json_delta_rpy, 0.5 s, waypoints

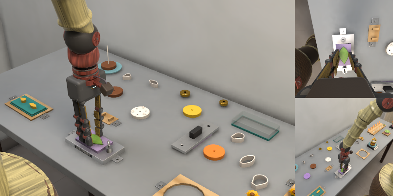R 442 169 43, -1 0 -100, 100 3 -1, 34. Base. Camera -143 -642 737, 60 61 -51, 70 -71 -3

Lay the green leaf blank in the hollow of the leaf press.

{"arm": {"position": {"x": 0.4, "y": 0.0, "z": -0.6}, "grip": 0.37}}
